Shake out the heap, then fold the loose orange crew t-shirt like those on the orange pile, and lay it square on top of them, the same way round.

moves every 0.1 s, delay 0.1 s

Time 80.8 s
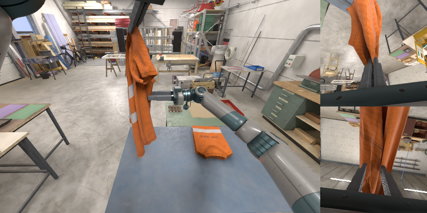C532 R483572393400503503497500400040e598591324 L472500390450571549430500429003e444479303 E500531

R494518498
R496519499e494508499
R496519499
R496518499
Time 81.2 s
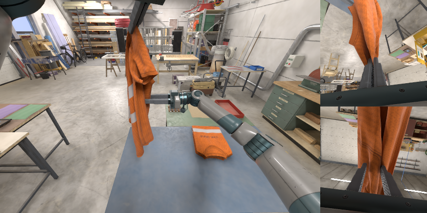C532 R481579393400503503497500400040e597594323 L472500390450571550430500429003e444479303 E500531

R497513498
hold
hold
hold
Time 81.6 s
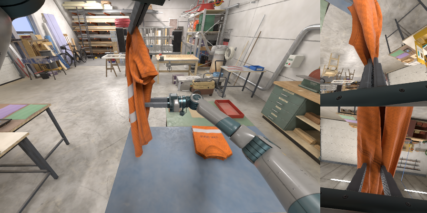C532 R480582393400503503497500400040e596596323 L472500390450571549430500429003e444479303 E500531

R499499498501500499489
hold
hold
R499499499500500500500
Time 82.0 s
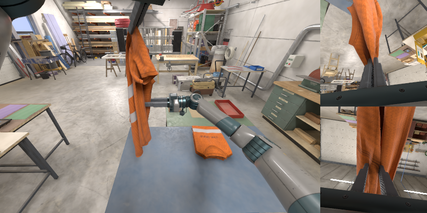C532 R480582393400504503497500400029e596596323 L472500390450571549430500429003e444479303 E500531

hold
hold
hold
hold
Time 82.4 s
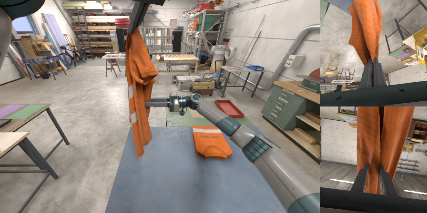C532 R480582393400503503497500400029e596596323 L472500390450571549430500429003e444479303 E500531

hold
hold
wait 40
R499499498500500500490
hold
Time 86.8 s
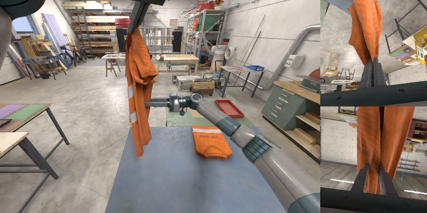C532 R480582393400503503497500400028e596596323 L472500390450571549430500429003e444479303 E500531

hold
hold
R499499498500500500490
hold
